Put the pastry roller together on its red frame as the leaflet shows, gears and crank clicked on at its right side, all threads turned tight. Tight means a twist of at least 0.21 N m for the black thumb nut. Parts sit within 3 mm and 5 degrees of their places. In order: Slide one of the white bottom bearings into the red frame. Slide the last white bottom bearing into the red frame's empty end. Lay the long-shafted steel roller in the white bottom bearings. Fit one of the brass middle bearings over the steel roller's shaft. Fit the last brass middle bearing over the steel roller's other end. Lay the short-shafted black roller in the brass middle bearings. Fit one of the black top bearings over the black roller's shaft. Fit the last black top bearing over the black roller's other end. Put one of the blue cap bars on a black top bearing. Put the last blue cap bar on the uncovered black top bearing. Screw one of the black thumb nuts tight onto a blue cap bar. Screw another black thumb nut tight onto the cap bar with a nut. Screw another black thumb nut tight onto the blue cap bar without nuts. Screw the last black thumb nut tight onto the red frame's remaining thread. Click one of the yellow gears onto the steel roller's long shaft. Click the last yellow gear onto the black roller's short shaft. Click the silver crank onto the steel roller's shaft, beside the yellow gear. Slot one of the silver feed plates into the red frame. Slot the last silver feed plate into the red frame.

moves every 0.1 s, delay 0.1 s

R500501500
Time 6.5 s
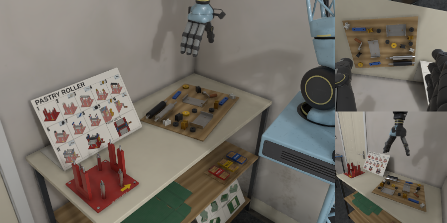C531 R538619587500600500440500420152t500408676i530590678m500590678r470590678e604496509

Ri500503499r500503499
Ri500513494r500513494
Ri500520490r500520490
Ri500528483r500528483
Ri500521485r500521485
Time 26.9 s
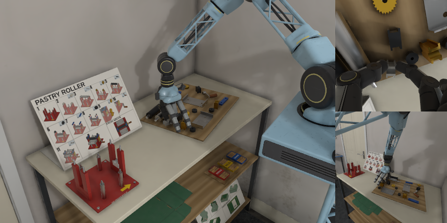C531 R503706571504600495557493418012t500482674i530615665m500517677r470615665e581555574

R500479500i500492505r500492505
R500482500i500492505r500492505
R500490500i500492505r500492505
Ri500492505r500492505
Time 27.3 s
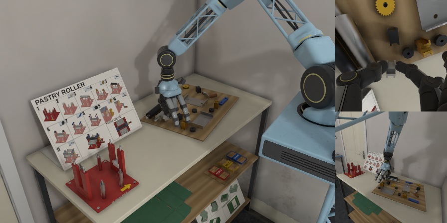C531 R503698571504600495557494418012t500482674i530605671m500518677r470605671e585551573

Ri500492504r500492504
hold
R499499499
R497492495500501500500t500531483i500498501r500498501
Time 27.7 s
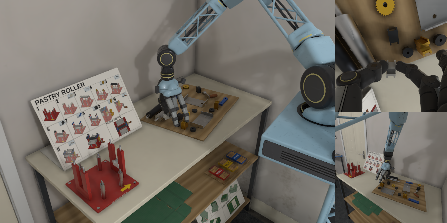C531 R503698571504600495557493418012t500482674i530596676m500518677r470596676e585551573

R493483489500504500500
R487472478500507500500
R482465469500510500500
R475464459500513500500
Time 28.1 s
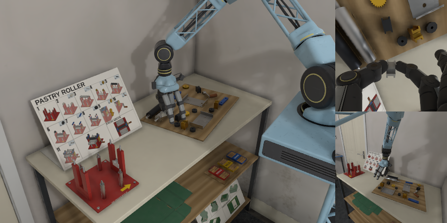C531 R499689565503600494551494414012t500482674i530595676m500517677r470595676e584546569

R470468452500515500500
R467476447500517499500
R467482445500518499500e473487470
R466485444500518500500
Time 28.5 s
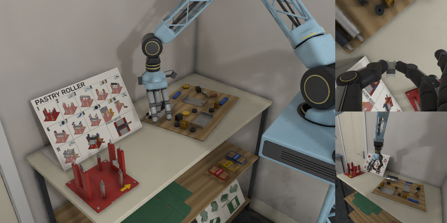C531 R486676545502600494529494405012t500482674i530595676m500517677r470595676e576536556

R466486444499518500500
R465486444500519500500
R466487443500519500500
R466487443500518501500
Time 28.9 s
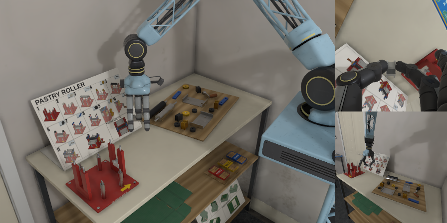C531 R471669521501600494502494400012t500482674i530595676m500517677r470595676e563532543

R466487444500518501500
R465486445500518501500
R466486443500518500500
R466486443500518500500e476502464
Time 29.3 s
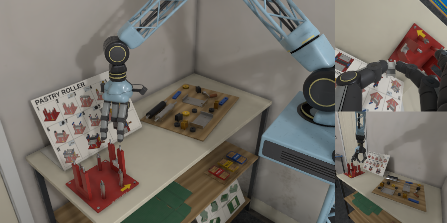C531 R456663498498600494476494403012t500482674i530595676m500517677r470595676e552530527

R466487443500519500500e477504464
R466487444500519501500
R466489445500518501500
R468502447500517501500
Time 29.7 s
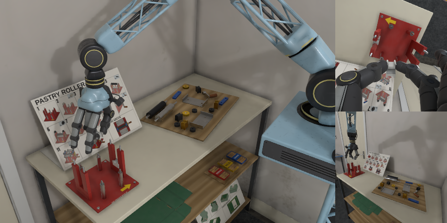C531 R441657474497600495450494414012t500482674i530595676m500517677r470595676e541532510

R471519453500515500500
R478533465500511501500
R487537479500507501500
R495530492
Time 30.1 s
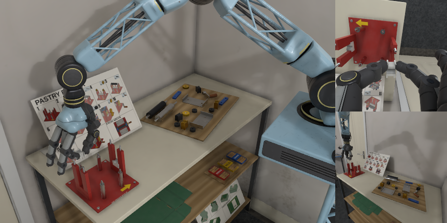C531 R430666456497600496434495425012t500482674i530595676m500517677r470595676e529541495

R499520499
hold
R501504500
hold
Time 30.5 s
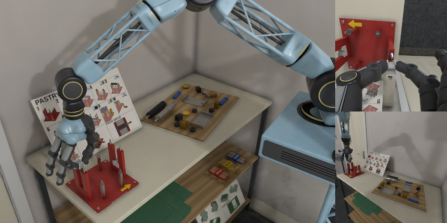C531 R429672455496600496433495426012t500482674i530595676m500517677r470595676e525546493

hold
R500502501499500501500
R500504501
R500507501
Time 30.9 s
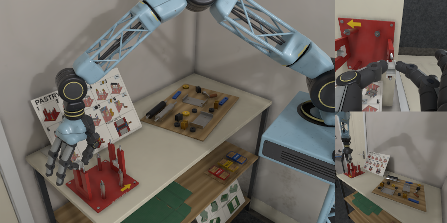C531 R429673455495600495433493426012t500482674i530595676m500517677r470595676e526546494

R500508500
R500508500
R500507500
R500505500
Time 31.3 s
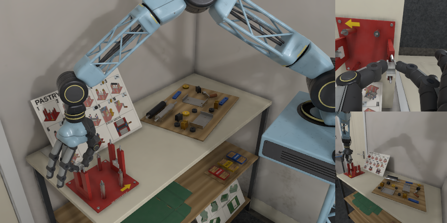C531 R429676455495600495433493426012t500482674i530595676m500517677r470595676e525547494

hold
hold
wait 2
R500511500
R501521500
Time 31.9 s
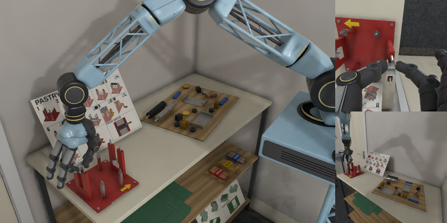C531 R429677455495600495433493426012t500482674i530595676m500517677r470595676e524548494

R500530500
R500533500e491516502
R501532500
R500529500t500524488m500460477
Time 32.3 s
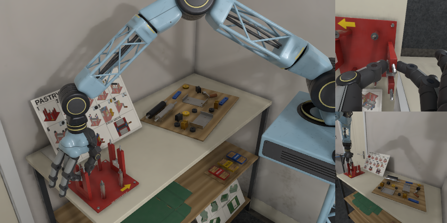C531 R429687455495600495433494426012t500482674i530595676m500517677r470595676e521553494

R500522500t500508497m500485494
R500514500t500499500m500499500
R500506500m500501500
hold
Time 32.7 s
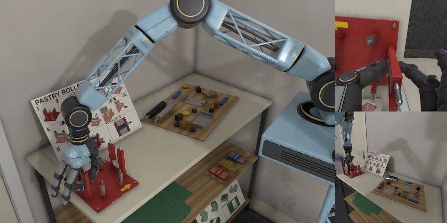C531 R429697455495600495433493426015t500481674i530595676m500518677r470595676e518559493

Rt500500499
Rt500498500m500502500
Rt500494500i500510495m500505500r500510495
Rt500491501i500517491m500507500r500517491
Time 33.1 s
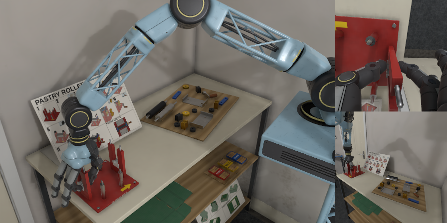C531 R429697455495600495433493426018t500479674i530595676m500520678r470595676e518559493

Rt500494501i500520488m500504500r500520488
R500499501i500516489r500516489
R500490501t500499501i500512490r500512490
R500477500i500509493r500509493
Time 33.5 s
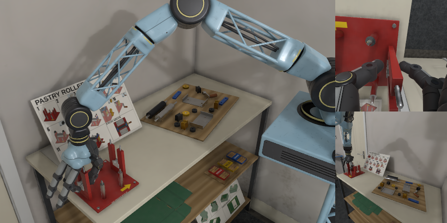C531 R429697455495600495433493426030t500472675i530615665m500526678r470615665e518559493

R501459500i500506495r500506495
R501447500
R502444504500501500500
R504450509500503500500t500498500i500503497m500502500r500503497
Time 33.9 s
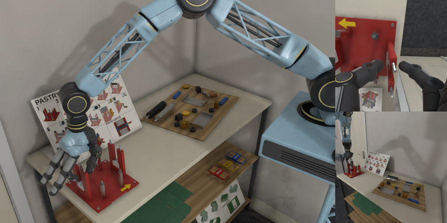C531 R429681455495600495433493426031t500472676i530623659m500526678r470623659e523550494

R506465512499503500500t500496500m500504500
R507479513499504500500t500496500
R509488518499506500500
R513490526499508501500
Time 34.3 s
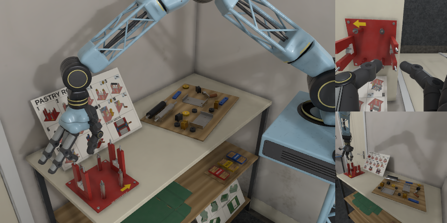C531 R432665459494600495430492429037t500469676i530622659m500529678r470622659e531539497

R521496540498511502500e523480523
R527504553498515502500e526480527
R530511560498517502500e527481527
R531512560498517502500
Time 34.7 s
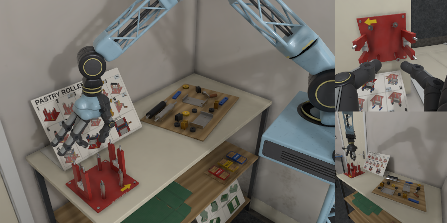C531 R440663475490599494420488442039t500468676i530622659m500530678r470622659e540531505

R532512560498517502500
R532512561498518503500
R532513561499518503500
R532512561499518503500
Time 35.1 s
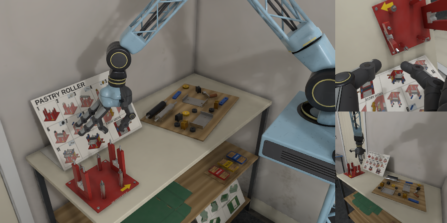C531 R453668500484599494408483464039t500468676i530622659m500530678r470622659e551525514

R531512560499518503500
R532512561500518503500
R532513561500517503500
R531512560500518503500
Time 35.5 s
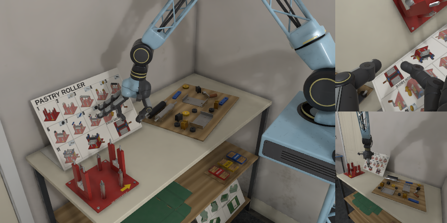C531 R467672526478598498403478490039t500468676i530622659m500530678r470622659e560521522

R531512560500518503500
R531512560501518503500
R531513560501517503500
R531514560501517503500
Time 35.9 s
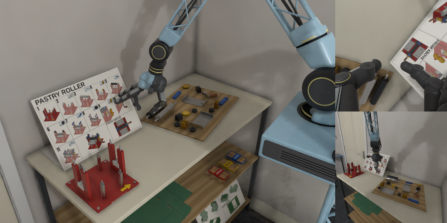C531 R480677551474596504405474515039t500468676i530622659m500530678r470622659e567520530

R531520559501517503500
R528526555502517504500
R524531548502514503500
R520532539502511502500
